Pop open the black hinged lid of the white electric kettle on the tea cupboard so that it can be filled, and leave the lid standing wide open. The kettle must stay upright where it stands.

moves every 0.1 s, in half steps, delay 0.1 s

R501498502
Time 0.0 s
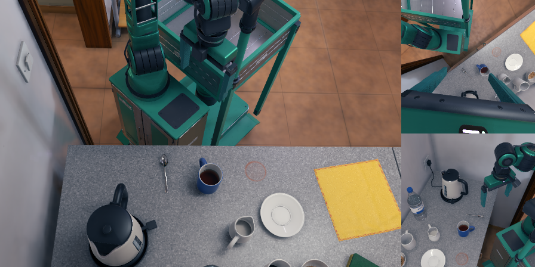C563 R520703394500600500573500432128e475661481

R503498496
R498502479497496499500
R489510445495490498500
R476518408492484498500
R463526375487478498500
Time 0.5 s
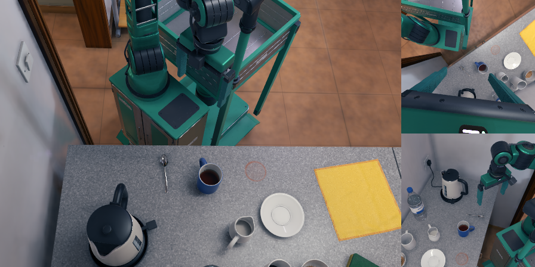C563 R518705386501600498577498436128e476661479

R448530351483474498500
R430540335481474499500
R405550326478468505500
R394552335476466510500
R384550346475466513500
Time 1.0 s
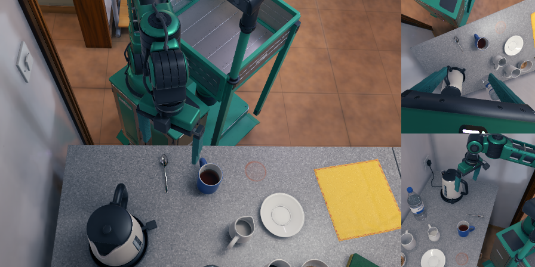C563 R499715344504599484591490459128e479662459

R372548358478470514500
R382542386480474518500
R399536413483480516500
R421526438487484514500
R448516462491490509500
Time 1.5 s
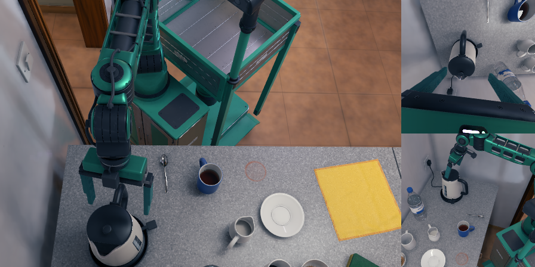C563 R468727312498595469599497484128e479666440

R481504485
R495500498
hold
R504498503
hold
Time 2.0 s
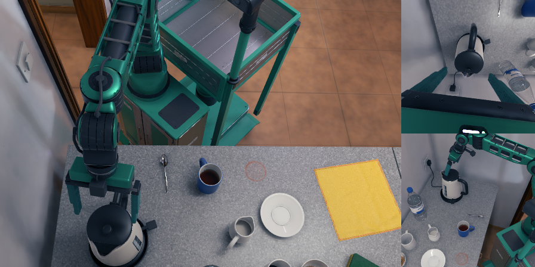C563 R463729308496594466599499487128e478667436

hold
hold
R506498503
R507498505
hold
hold
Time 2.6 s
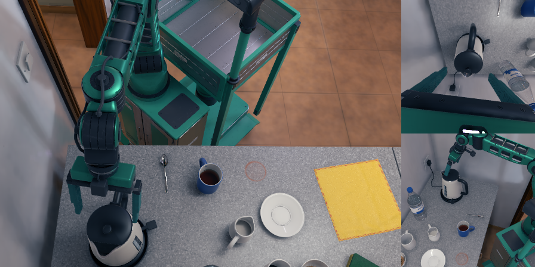C563 R464729309496594466599499487128e479667437

R504498503
R503500501499498503460
R502510495499498503460
R502524487500500500460
R500536482500500500460
R500540479498498501460e484516454
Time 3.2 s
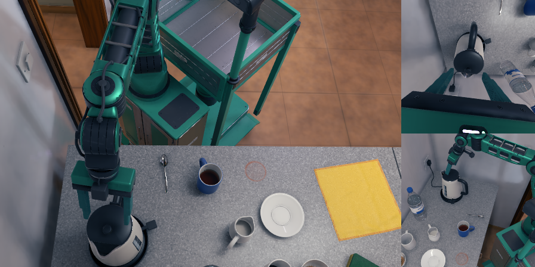C563 R463734306496594466599500488072e479667434

R500536482498498501474
R498530488
R502524492
R502516495
R502508499
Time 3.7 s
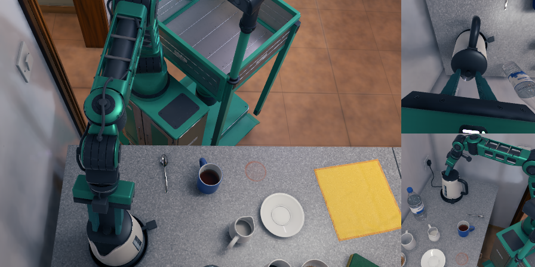C563 R463741302496594466599500489046e478669431

hold
hold
R503496501
R503496501500502500460
R503498501500502500460
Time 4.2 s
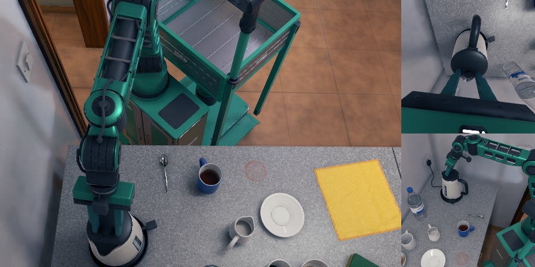C563 R463742302496594466599500488046e478669431

R503500501501502502460
hold
R503498501500500500500
R504498503500500500477
R504498503
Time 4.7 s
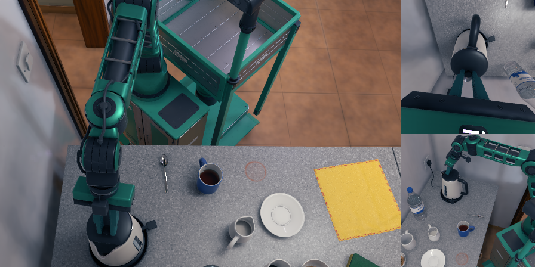C563 R462742302495594466599500487023e479669430

hold
hold
hold
hold
hold
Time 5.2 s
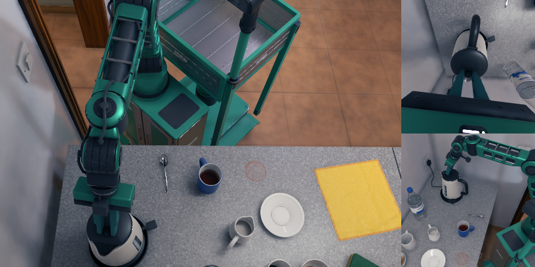C563 R463742302495594466599501487023e479669430

R503490505493500499500
R503482510488498499500
R504470516482498500500
R506466520479500502500
R507458530472500503500
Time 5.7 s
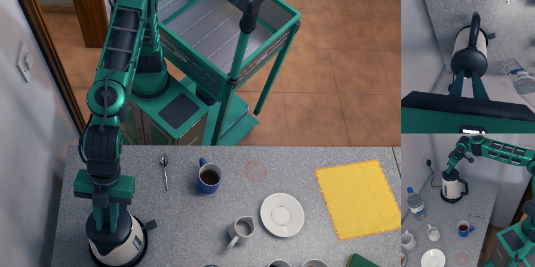C563 R463738303495590457599500488023e478667437

R508460536469500505500
R507462546466500504500
R508468550466500504500
R507476551468500504500
R508486548472500503500
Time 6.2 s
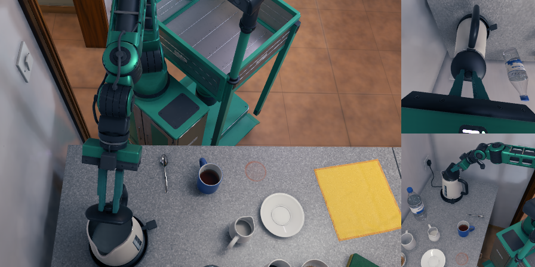C563 R464729313492572431599500488023e476661463

R507492544479500502500
R507498535483502502500
R505500527488500502500
R505500518492500502500
hold
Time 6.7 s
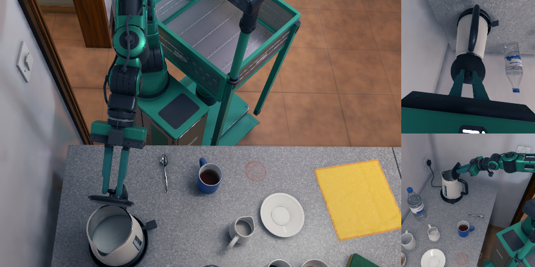C563 R465728322490557419599500488023e472661482

hold
R502500504
hold
R502500504500500500540
R501500502500500500540
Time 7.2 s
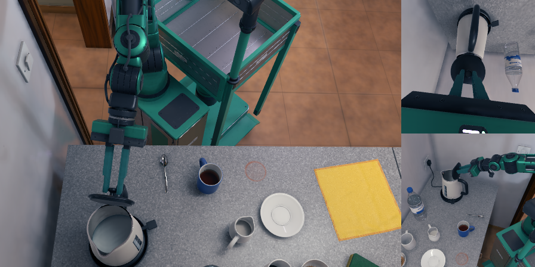C563 R465728322490557419599500488023e472661482

R502498504500502500540
R504498503500502500540
R505498502500500500500
R503498501
hold
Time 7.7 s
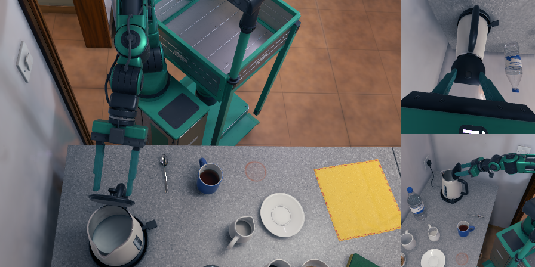C563 R465728323490557419599500488071e472661482

hold
R502496504
R505486518504500500500
R507474535511500499500
R507456544514500497500
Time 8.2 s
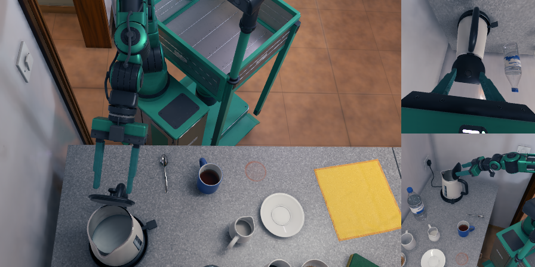C563 R465726325490559420599500488071e472661484

R506446542517500498500
R508440536517500498500
R508440528517500498500
R503448519515500499500
R504460512511500499500
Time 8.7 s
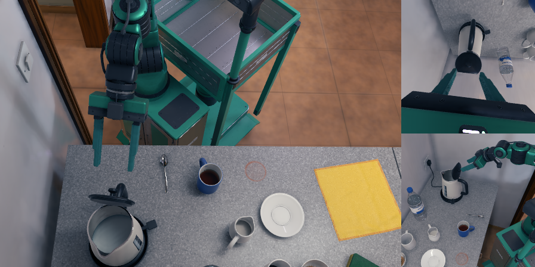C563 R467712334492570429599499488071e471662489

R503478505
R504490503503500501500
hold
hold
hold
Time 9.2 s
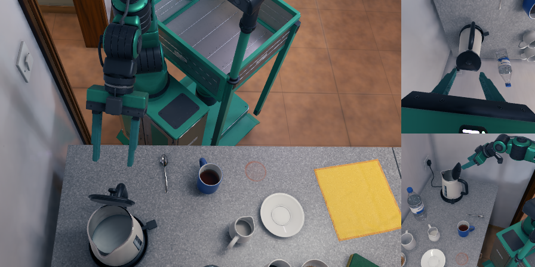C563 R467708335492573432599500488071e472662487

hold
hold
R501498502
hold
R503498501
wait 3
